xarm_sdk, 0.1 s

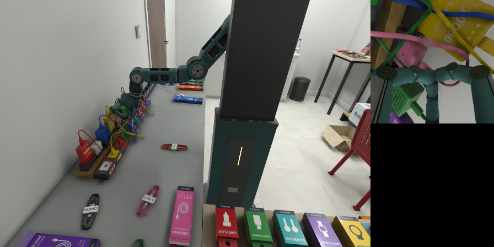R -6 609 110, -2 80 -60, 2 60 80, 0, tips 0 -5 134, 9 5 137, -9 5 137. Base. Camera -819 175 580, 85 8 -53, 10 -99 1
arm.set_servo_cartesian([-6.4, 608.9, 109.9, 126.9, -1.5, -180.0])
arm.set_gripper_position(2)
arm.move_thumb(0.0, -5.3, 134.2)
arm.move_index(8.8, 5.1, 137.2)
arm.move_middle(-8.6, 5.0, 137.4)
base.move(0.0, 0.0, 0.0)

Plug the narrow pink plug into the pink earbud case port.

arm.set_servo_cartesian([-6.2, 607.4, 103.7, 127.2, -1.4, -180.0])
arm.set_gripper_position(0)
arm.move_thumb(0.0, 3.4, 127.6)
arm.move_index(-6.7, -3.9, 123.6)
arm.move_middle(8.1, -5.1, 122.9)
base.move(0.1, 0.0, 0.0)
